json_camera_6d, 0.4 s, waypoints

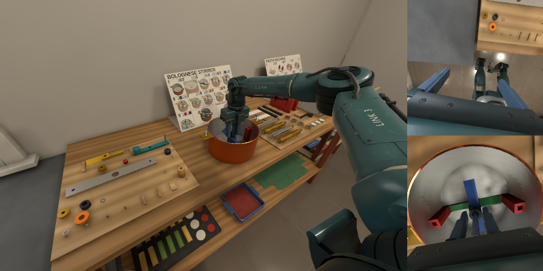R 126 -11 685, 0 81 58, 90 -26 36, 33. L -333 105 139, 0 81 59, 91 -24 33, 110. Base. Head -24 36. Camera 477, 0 -81 -59
{"right": {"position": [0.126, -0.011, 0.685], "rotation": [-0.442, -0.523, 0.729, 0.897, -0.259, 0.357], "gripper": 0.033}, "left": {"position": [-0.333, 0.105, 0.139], "rotation": [-0.407, -0.538, 0.738, 0.914, -0.240, 0.328], "gripper": 0.110}, "base": [0.000, 0.000, 0.000], "head": [-0.419, 0.630]}

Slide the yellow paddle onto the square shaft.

{"right": {"position": [0.126, -0.019, 0.679], "rotation": [-0.442, -0.523, 0.729, 0.897, -0.260, 0.357], "gripper": 0.036}, "left": {"position": [-0.333, 0.105, 0.139], "rotation": [-0.407, -0.538, 0.738, 0.914, -0.240, 0.328], "gripper": 0.110}, "base": [0.000, 0.000, 0.001], "head": [-0.421, 0.630]}
